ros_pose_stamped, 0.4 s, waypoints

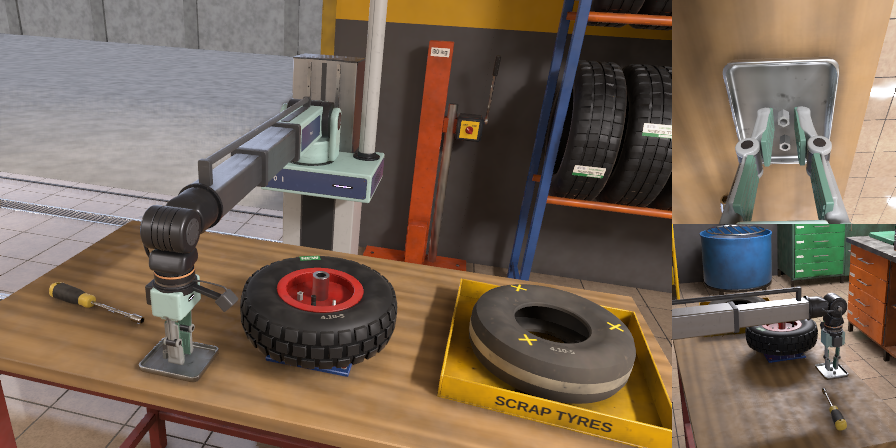R 951 29 26, 0 0 -100, 100 0 0, 18. Base. Camera 1614 427 586, -90 -19 -39, -23 97 5
pose: {position: {x: 0.9513, y: 0.0289, z: 0.0257}, orientation: {x: -0.707, y: -0.707, z: 0.002, w: 0.001}}
gripper: {position: 0.0183}
base: {forward: 0.0000, left: 0.0000, turn_left: 0.000}

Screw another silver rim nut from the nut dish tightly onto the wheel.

pose: {position: {x: 0.9512, y: 0.0292, z: 0.0245}, orientation: {x: -0.707, y: -0.707, z: 0.001, w: 0.001}}
gripper: {position: 0.0003}
